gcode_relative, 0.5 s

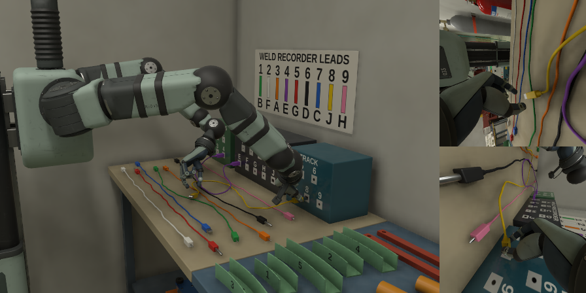R 648 -245 48, 65 0 -76, 0 100 0, 4, tips 12 27 104, 13 50 105, 6 38 54, -8 36 48. L 433 -4 48, -10 -56 -82, 98 -18 1, 13, tips 13 -21 105, 13 -57 106, 5 -37 63, -9 -34 55. Base. Camera -28 -1122 466, 43 87 -24, 90 -44 0

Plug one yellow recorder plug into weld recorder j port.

T1 G91 G1 X0.0 Y0.0 Z0.0 A0.0 B0.0 C0.0 S0.0
T2 G91 G1 X6.2 Y2.4 Z-0.2 A1.4 B0.0 C-20.3 S13.6
